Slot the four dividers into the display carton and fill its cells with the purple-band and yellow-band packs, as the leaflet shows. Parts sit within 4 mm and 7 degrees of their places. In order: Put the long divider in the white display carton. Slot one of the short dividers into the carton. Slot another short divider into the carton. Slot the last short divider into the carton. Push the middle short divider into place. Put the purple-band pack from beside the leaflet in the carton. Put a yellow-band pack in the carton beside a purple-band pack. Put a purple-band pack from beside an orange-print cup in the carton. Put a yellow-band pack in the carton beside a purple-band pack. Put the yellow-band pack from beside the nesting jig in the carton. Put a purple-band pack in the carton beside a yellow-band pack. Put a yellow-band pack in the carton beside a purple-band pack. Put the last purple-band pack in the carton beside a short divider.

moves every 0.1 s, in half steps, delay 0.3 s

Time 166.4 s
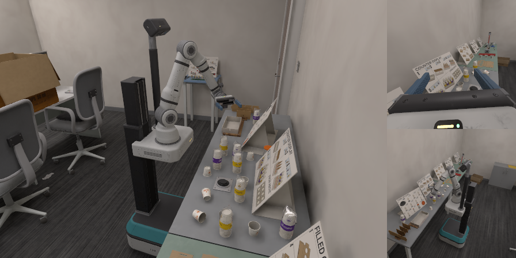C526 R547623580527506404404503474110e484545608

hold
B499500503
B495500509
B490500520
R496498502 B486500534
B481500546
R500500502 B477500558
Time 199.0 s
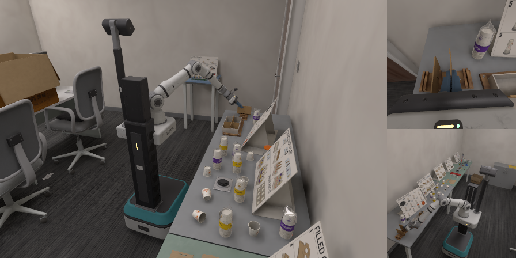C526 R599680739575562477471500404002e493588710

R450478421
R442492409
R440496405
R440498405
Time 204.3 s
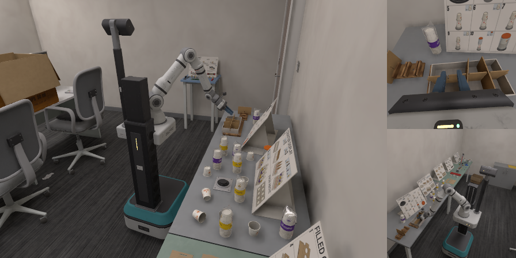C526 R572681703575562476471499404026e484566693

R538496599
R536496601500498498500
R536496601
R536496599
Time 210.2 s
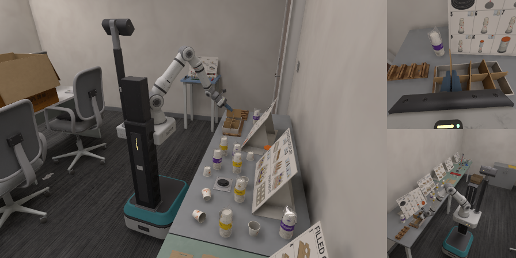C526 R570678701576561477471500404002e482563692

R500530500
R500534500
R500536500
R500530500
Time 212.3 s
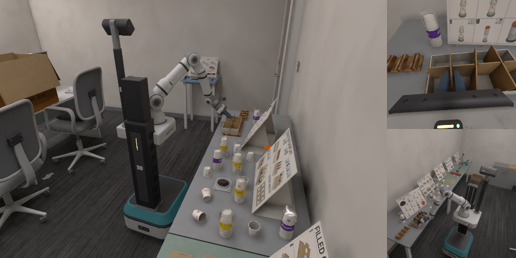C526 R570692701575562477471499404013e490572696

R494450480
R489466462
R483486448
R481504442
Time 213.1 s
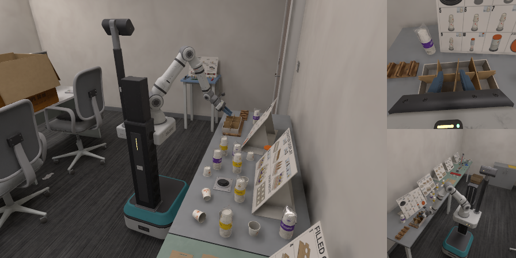C526 R566681688575562477471499404040e483562686

R500538500
R500524502
R500512502
R500504500
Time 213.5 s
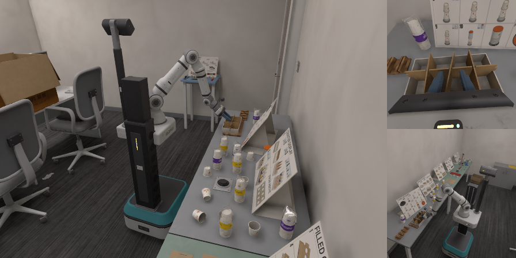C526 R565691686575562477471499404040e489568687

hold
R498498498500500500460
hold
hold
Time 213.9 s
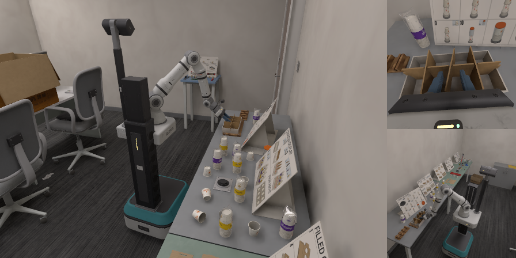C526 R565692686575562477471499404040e490569688

hold
hold
hold
hold
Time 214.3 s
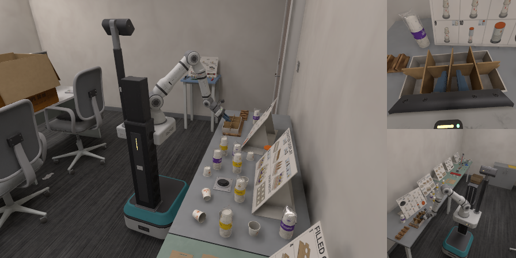C526 R565692686575562477471499404018e490569688

hold
hold
hold
R500500500500500500511
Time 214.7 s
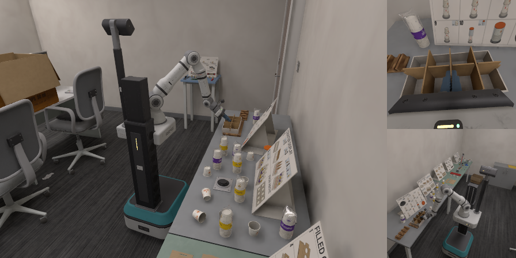C526 R565692686575562477471499404002e490569688

hold
hold
hold
hold
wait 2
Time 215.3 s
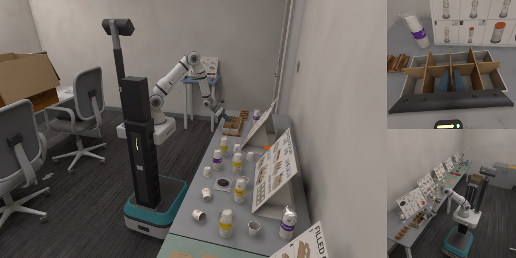C526 R565692686575562477471499404013e490569688

hold
R500488500500500500513
R500474500
R502456500
R504444502500498502500
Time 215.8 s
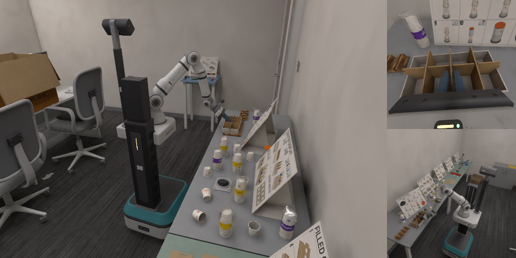C526 R565692686575562477471499404013e490568688

R516440504500496506500
R530448505498492512540
R546466507498484518540
R558478511498478520539
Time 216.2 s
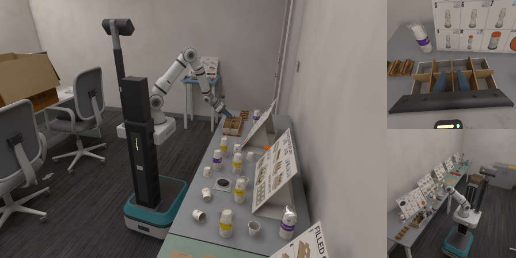C526 R567680687574563478473498404026e483561684

R562484513500472518500
R562486515504468514500
R558488515506470508500
R554488513506474504500
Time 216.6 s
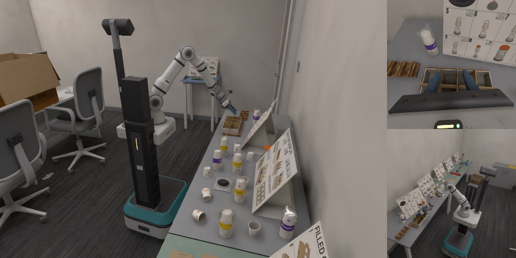C526 R577675688568572486485495401058e482559680

R548488511502476500500
R542488509500476498500
R532492509502478498500
R526492507506482498500
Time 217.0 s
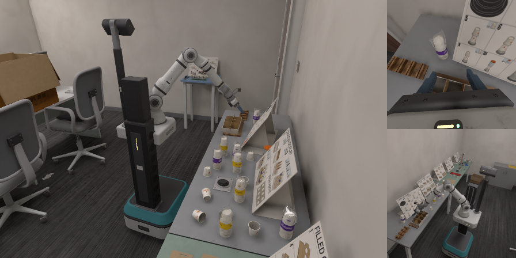C526 R590673692565576504509498400074e487563675

R524490507506486494500
R522490508506486492500e510508490
R526490507508480490500
R544488509508474486500
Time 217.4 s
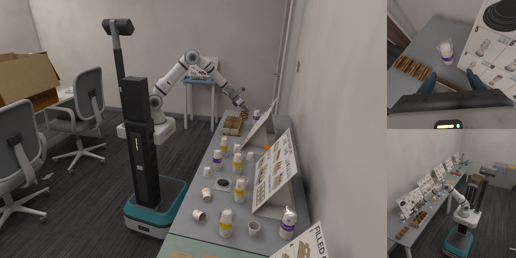C526 R597671693565574516523500403074e490566672

R546496509506474484500
R540486509504476482500
R530488505502482484500
R520492504502490488500
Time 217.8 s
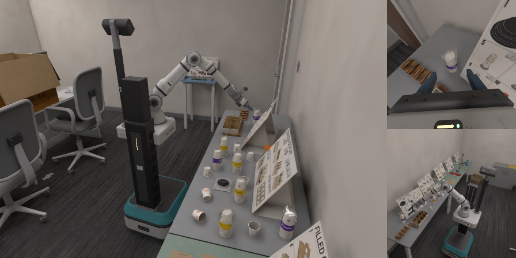C526 R604669696568567530539502408074e494569669

R510498504502496494500
hold
hold
hold
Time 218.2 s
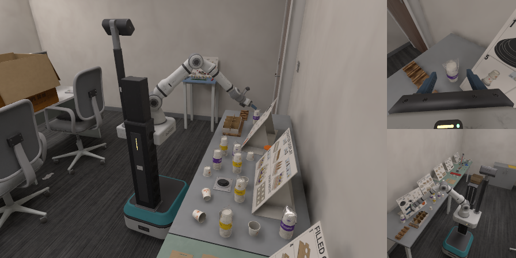C526 R609668697570561537547500412074e497571668

R508508506
R518520512500498500500
R530538517
R541546523
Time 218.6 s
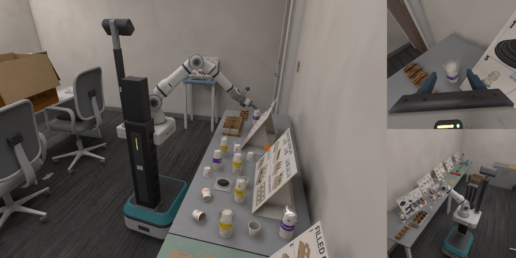C526 R609668697570561537547500412074e497571668

R541544523
R534536519500500500483
R524522513
R514512508
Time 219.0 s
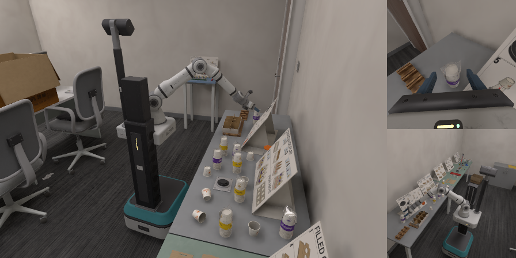C526 R616676701570561538548500412074e503579670

R506504504
hold
hold
R500500498500500500485
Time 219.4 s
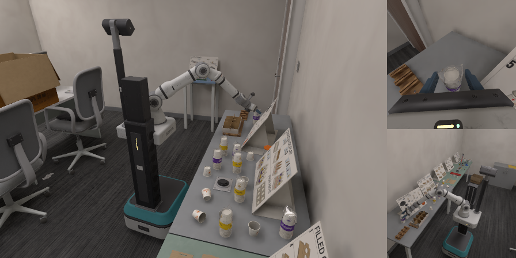C526 R621681703570561538548500412057e508587672

hold
hold
hold
hold
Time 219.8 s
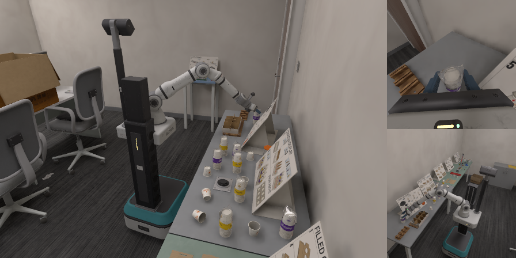C526 R621681703570561538548500412054e508587672

hold
R498486500
R498468500
R498440502
R498422500
R488414498
R472424495
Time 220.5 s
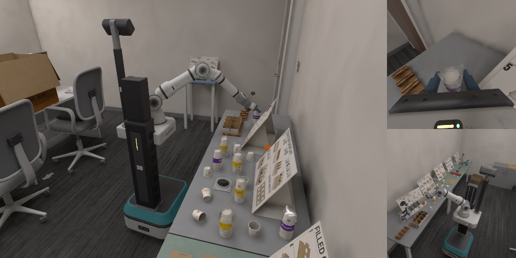C526 R621677703570561538548500412054e507585672

R452446491
R434468487
R420484486
R412494484
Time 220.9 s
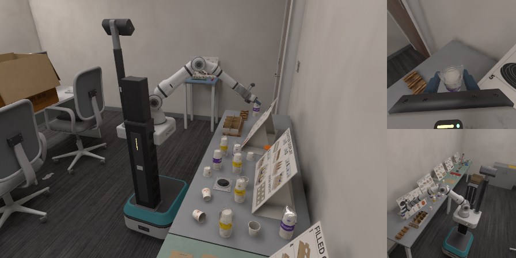C526 R618661703570561538548500412054e499574671

R410498484
R410498484
R410498484
R410498484
